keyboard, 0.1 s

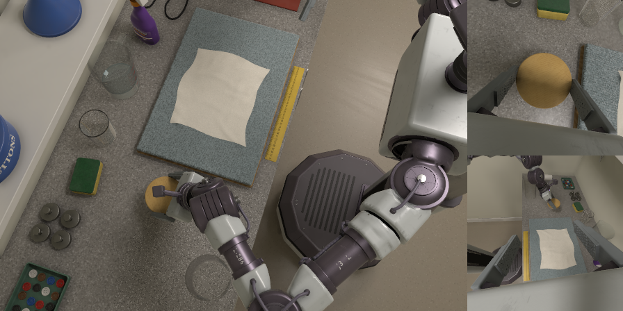R 94 739 577, -40 60 -70, -92 -31 26, 104. L -176 1056 241, -58 79 21, 35 0 94, 97. Camera 2045, 0 95 31, 100 0 0

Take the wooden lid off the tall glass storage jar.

L> a1 f13 x9
